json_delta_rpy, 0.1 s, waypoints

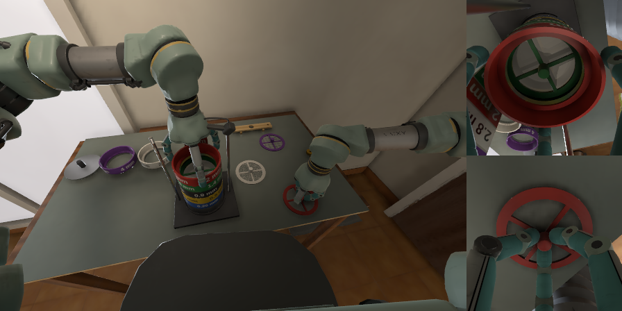R 380 -248 32, 0 0 -100, -98 -19 0, 14, tips 0 -15 146, 13 8 147, -13 7 147. L 406 74 204, -1 0 -100, -96 -28 1, 129, tips 0 73 147, 63 -35 147, -62 -35 147. Base. Head -3 47. Camera 106 -6 538, 68 -4 -73, -6 -100 0

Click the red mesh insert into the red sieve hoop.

{"right": {"position": {"x": 0.0, "y": 0.0, "z": 0.9}, "rotation": {"roll": -0.1, "pitch": 0.0, "yaw": 0.0}, "grip": 0.00, "thumb": {"thumb_x": 0.0, "thumb_y": 0.7, "thumb_z": -0.2}, "index": {"index_x": -2.3, "index_y": -1.0, "index_z": -0.3}, "middle": {"middle_x": 2.4, "middle_y": -1.7, "middle_z": -0.4}}, "left": {"position": {"x": 0.2, "y": -0.5, "z": 12.4}, "rotation": {"roll": 0.0, "pitch": -0.1, "yaw": 0.0}, "grip": 0.97, "thumb": {"thumb_x": 0.0, "thumb_y": 4.2, "thumb_z": 0.0}, "index": {"index_x": 3.8, "index_y": -2.7, "index_z": 0.0}, "middle": {"middle_x": -4.5, "middle_y": -2.9, "middle_z": 0.0}}, "base": {"forward": -0.1, "left": -0.5, "turn_left": 0.0}, "head": {"pan": -0.2, "tilt": 0.0}}
